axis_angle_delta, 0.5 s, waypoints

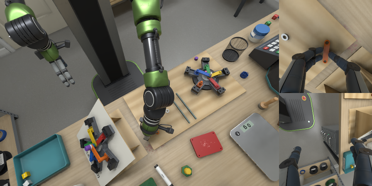R 192 -222 159, 29 0 -96, 96 0 29, 126, tips 0 -75 146, 12 74 147, -12 74 147. L 565 -20 28, -3 4 -100, 57 -82 -5, 13, tips 0 16 145, 12 -14 147, -12 -15 147. Base. Camera 685 -86 697, -40 15 -90, 50 86 -8

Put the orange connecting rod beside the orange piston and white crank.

right position: 0.0 0.0 0.0; rotation: -0.72 -0.69 -0.01 0.1; index: 0.0 0.0 0.0; middle: 0.0 0.0 0.0
left position: 0.0 0.0 0.0; gripper: 0.1; thumb: 0.0 -0.7 0.0; index: 0.0 0.7 0.0; middle: 0.0 0.8 0.0
base: 0.0 0.0 0.0
